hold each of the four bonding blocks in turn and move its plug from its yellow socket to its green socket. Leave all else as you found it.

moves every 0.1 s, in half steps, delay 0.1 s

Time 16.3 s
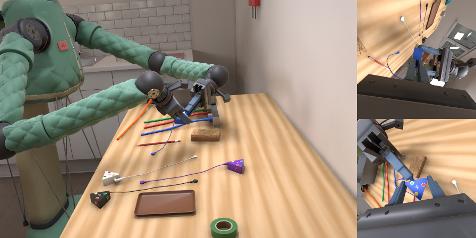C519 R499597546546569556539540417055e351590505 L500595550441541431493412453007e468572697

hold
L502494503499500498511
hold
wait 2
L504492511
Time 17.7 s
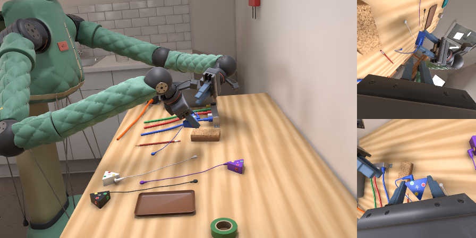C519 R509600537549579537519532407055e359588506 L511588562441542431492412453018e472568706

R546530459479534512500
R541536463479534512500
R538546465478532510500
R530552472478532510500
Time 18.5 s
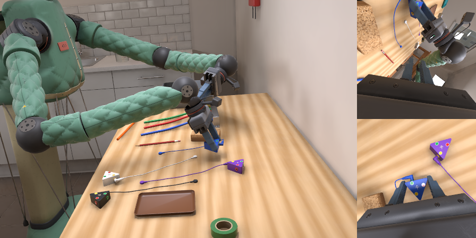C519 R524619523542590492472504404055e377590512 L511588562441542431492412453018e472567706

R498520501
R497508502500502500512
hold
hold
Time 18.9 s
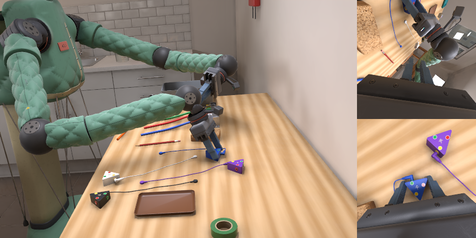C519 R524626522540591486467500406055e377592514 L511588562441542431492412453018e472567706

R499498503
hold
hold
hold
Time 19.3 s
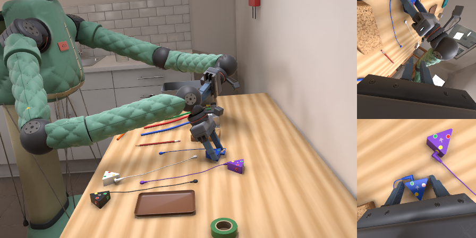C519 R524626522540591486467500406067e378592514 L511588562441542431492412453018e472568706

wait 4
R496496500
hold
R498494501
hold
hold
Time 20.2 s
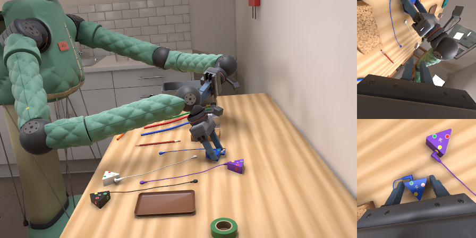C519 R524626522540591486467500406067e377592514 L511588562441542431492412453018e472568706

R487474505 L497498495500490496500
R480448505499500498500e499496498 L496502484501480493500
R484426484497498490500 L494506476502472487500
R499428457495496482500 L496506472501468486500
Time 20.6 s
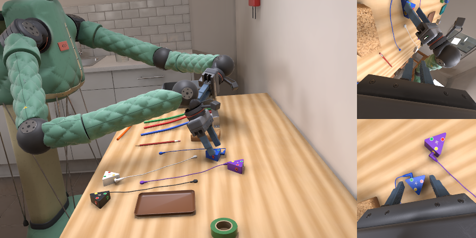C519 R522620522541590486467500406067e376591512 L511589559449544426493412452018e473569709

R523448426492494477500 L497508470501466486500
R542476415493494474500 L498510467503464485500
R548502425494494476500 L499510469503464485500e508480502
R541514447494496481500 L497508470501466486500
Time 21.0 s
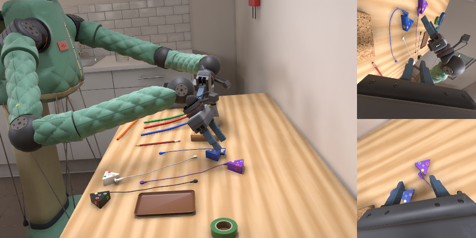C519 R528612507555582484471501404067e372587509 L510591552474550417496414449018e474569714

R527512471495498487500 L496504472501466486500
R513506490 L494504473501468486500
R503500501 L494498485500480491500
L495496496
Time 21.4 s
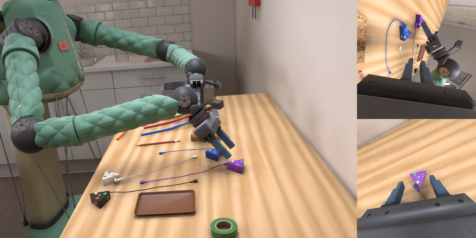C519 R533615501561577483473500404067e373589510 L510594546498552415499415448018e477560716

hold
hold
R516516491499498498500
R530534481
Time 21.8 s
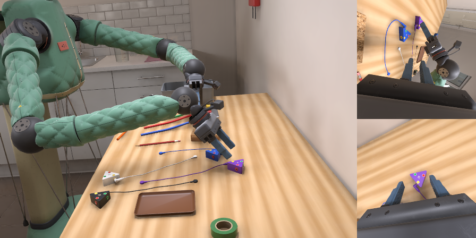C519 R533615501562577483473500404067e373589510 L510594545500552414500414448018e477558716

R534542483
R529536491
R519522496
R509506500
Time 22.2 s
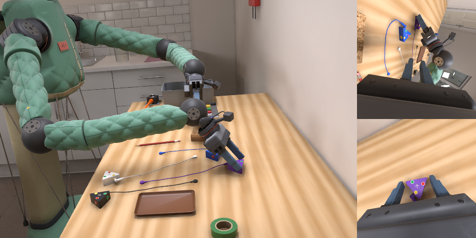C519 R540624497562577483474500404067e379591514 L510594545499552414500414448018e477558715

R501498502
R499498503
R498496501500500500460
R498496501500500500460
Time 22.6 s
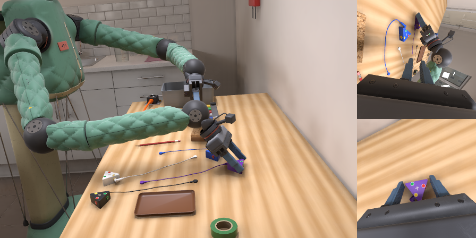C519 R541625497562576483474500404067e380592515 L510593545499552414500414448018e477558716

R498496501500500500460
R497496504500500500490
R497492504501500502490
R494474506508502502490
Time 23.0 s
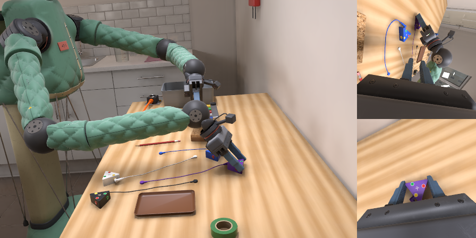C519 R541625497562577483474500404055e380592515 L510594545499552414500414448018e477558716

R490454508517506502500 L497498499502498499500
R480442518527508503500 L499504487502490495500e496490468
R468446529533508507500 L499510469501482493500e495480450
R457456538536508507500 L500516454501476490500
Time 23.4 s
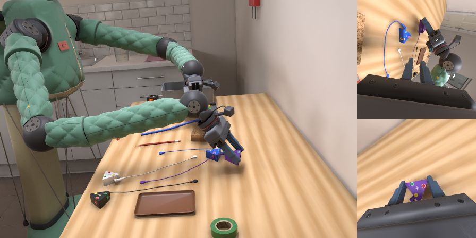C519 R539617500560580492469513406055e380590514 L510595543504552415501415448018e478556714

R452468545536510507500 L502522446502472487500
R449476549536510507500 L507524443501470486500
R450482551536508507500 L509528447502470487500
R455490546532508508500e487522510 L510524460501478490500
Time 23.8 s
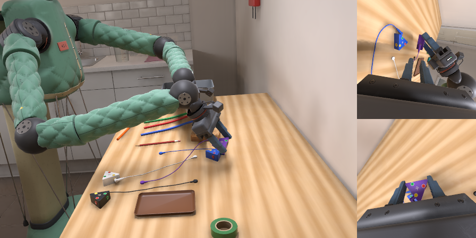C519 R529611509556583509462535414055e375590512 L512600531525552418504415447018e475554703

R465494536524506505500 L509516475501486493500
R479494523514504501500 L507508487
R491496509 L500502496
L500498500
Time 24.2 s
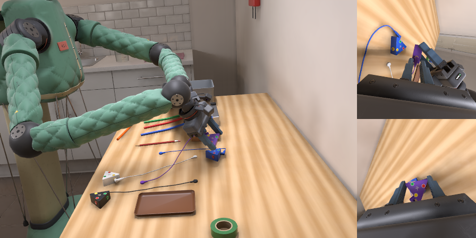C519 R523610515554582519458546422055e370593512 L514604526534551421505415447018e470561694

hold
hold
L495496503
R498494501
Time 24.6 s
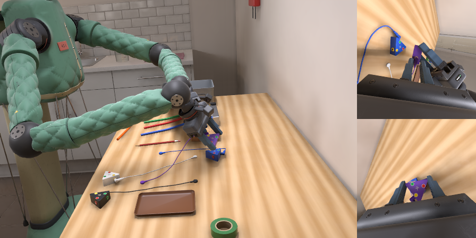C519 R523610515554582519458546422055e370593512 L514604525534551421505415447018e470561693

hold
hold
L495496503
hold
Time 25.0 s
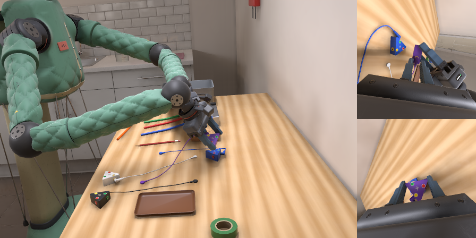C519 R523610515554582519458546422055e370593512 L514604526534551421505415447018e470561693

hold
hold
L503504489e487494461
L510512476e480492447
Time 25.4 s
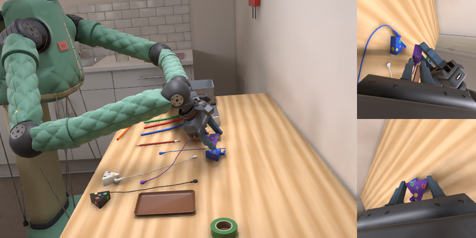C519 R523610515554582519458546422055e370593512 L514604525534551421505415447018e470561693

L506512478e481492446
L503506489e484498463
hold
L497498504
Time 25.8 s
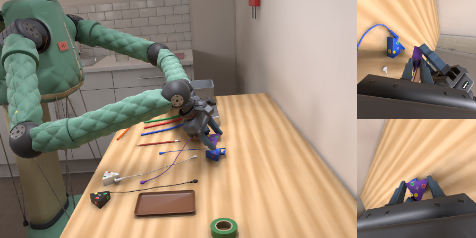C519 R523610514554582519458546422055e370593512 L516607521534551421505415447018e468560688

L498496505501500502482
hold
hold
hold
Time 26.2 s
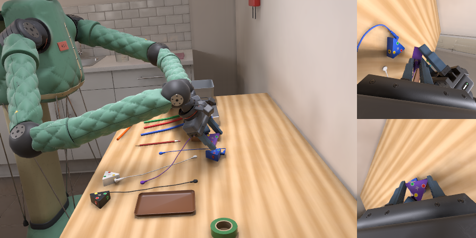C519 R523610515554582519458546422055e370593512 L516607521534552421506416447009e468559687

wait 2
L496496505
L494492510
L494488517
L493480529
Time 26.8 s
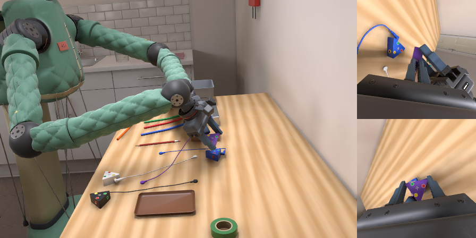C519 R523610515554582519458546422055e370593512 L516606522534552421506416447008e468560688

R497496499497498499500 L492474539498502501500
R490492508497490495500 L490474547497510506500
R480488518498480488500 L486478549495520512500
R472488525497474483500 L485480547494528515500
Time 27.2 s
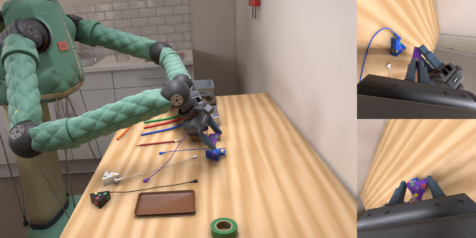C519 R523610515555581520461546420055e369593511 L515603528531552420506415447008e472559696

R470490524496472481500 L487482542493530516500e509502529
R470488524498470480500 L490484540493532516500e495542524
R469488526497468479500 L491488537494534517500e481576511
R468486529497468479500 L492488532491534517500e472584495
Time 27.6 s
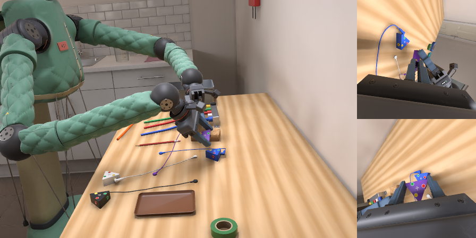C519 R517608520560574530484548414055e360595510 L513600537508550414505414450008e476557707

R466490530497468479500 L492494527491534517500
R467488527497468479500 L489496522493536516500
R465488528495466480500 L485498515494536515500
R465486528495466480500e489522513 L483500510493536513500
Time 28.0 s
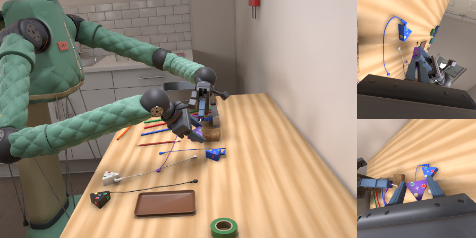C519 R511607526562566542511546412055e353597509 L512599542481545413503412453008e471571707

R465486528498468480500e493526516 L480500505493536513500
R464488529498468480500 L476502502495536512500e475486413
R464488529497466479500 L469502499497536511500e474472404
R467488527496470481500 L467500498499534510500e468470401
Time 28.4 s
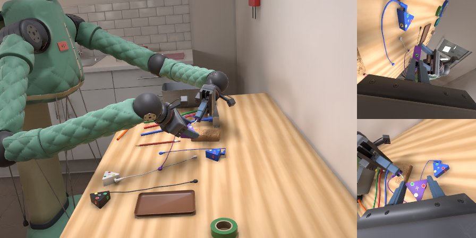C519 R504605531560558555538540417055e348600511 L508600543455539420500410457008e467574697

R473490522498476485500 L465500499498528508500e467476408
R481492515499482489500 L472500499498518505500
R488494511499490494500 L485500502501510502500
L493498504
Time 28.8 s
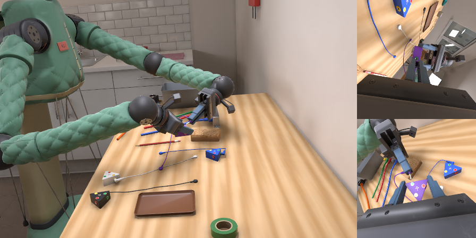C519 R498603536555552565557533425055e345603512 L502601542438534430497409459008e463571685

hold
R498496501
hold
L497496502
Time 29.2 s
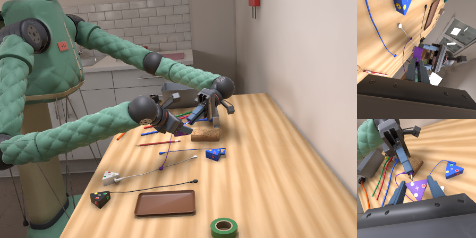C519 R498603536555552566558532426055e345603512 L502601542436534431496409458008e463570684

hold
hold
R497496504 L497494502
hold
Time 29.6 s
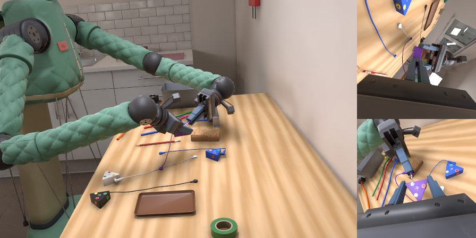C519 R498603536555552566558532426055e345603512 L502601542436534431496409458008e462570683

hold
L497496504
hold
L497496504
L497496504499500503500
hold
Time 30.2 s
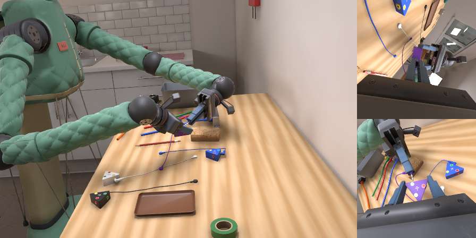C519 R498603536555552566558532426055e345603512 L502601542436534431497409458008e462570683

L493498499
L487498498
L484500495
L484500495
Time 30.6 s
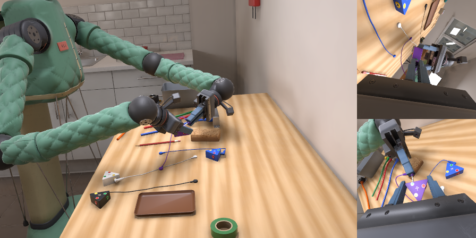C519 R498603536555552566558532426055e345603512 L501602541436533431498409458008e462571683

hold
R499496503
hold
L494496501
L490496499
L480500493498500501500
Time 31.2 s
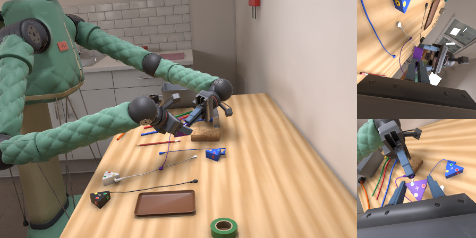C519 R498604536554552566558532426055e345603512 L500602541436533431498409458008e461571683

L472502486498498501500
L472504486497498502500
L473502488
L476502490
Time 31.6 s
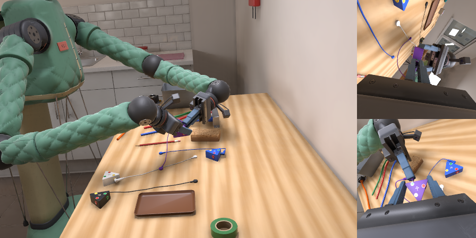C519 R497604535554553566559532426055e344602512 L497603539437532430499409459008e461574683

L485498494
L498494505502504499500
L509490511503504496500
L509490511
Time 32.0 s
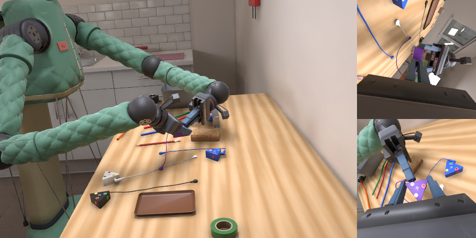C519 R497604536554553566559532426055e345602512 L497603539436532430499409459008e461574683

hold
hold
L501494506500500500511
hold
